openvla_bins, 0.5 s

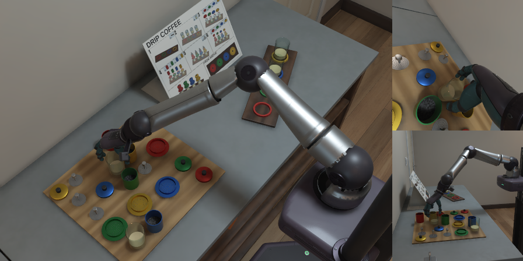R -271 93 1475, 0 60 80, -97 -20 14, 72, tips 16 3 125, 24 90 126, 6 90 126, -10 40 66, -22 39 60. Base. Camera 2180, 0 -60 -80

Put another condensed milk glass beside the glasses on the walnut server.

128 128 129 128 128 128 169 127 131 128 127 124 128 128 124 128 128 128 128 128 128 128 128 128 128
